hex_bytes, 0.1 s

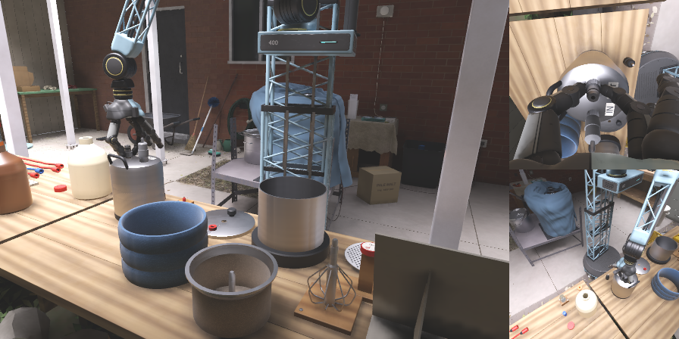R -430 280 1138, 0 100 1, 57 -1 82, 23, tips 0 -26 175, 30 111 167, 0 20 177, -30 112 167. Camera 507, 0 29 96, 100 -1 0

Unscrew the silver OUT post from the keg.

8078097FE80F7EC563F2F8008008008007DF8178007F08068007E9812
